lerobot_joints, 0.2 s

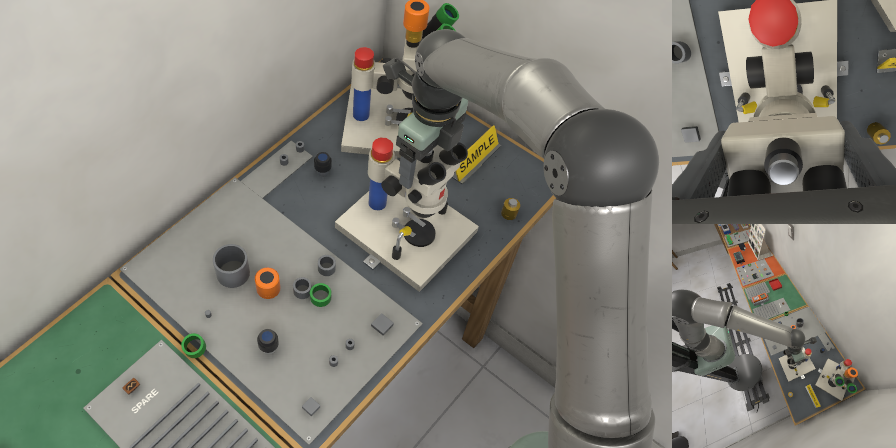R joints 36 29 5 94 -3 57 -30, 499 -285 206, 1 0 -100, 0 -100 0, 84. Torso joints 508. Base. Camera 113 361 1118, 37 -42 -83, -74 -67 1
{"j1.pos": 35.8, "j2.pos": 28.5, "j3.pos": 5.2, "j4.pos": 93.9, "j5.pos": -2.5, "j6.pos": 57.4, "j7.pos": -29.7, "grip.pos": 76, "t1.pos": 507.6, "forward.pos": 0.0, "left.pos": 0.0, "turn_left.pos": 0.0}

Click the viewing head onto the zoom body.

{"j1.pos": 35.8, "j2.pos": 28.7, "j3.pos": 5.1, "j4.pos": 94.2, "j5.pos": -2.6, "j6.pos": 57.0, "j7.pos": -29.7, "grip.pos": 67, "t1.pos": 507.7, "forward.pos": 0.0, "left.pos": -0.1, "turn_left.pos": 0.0}
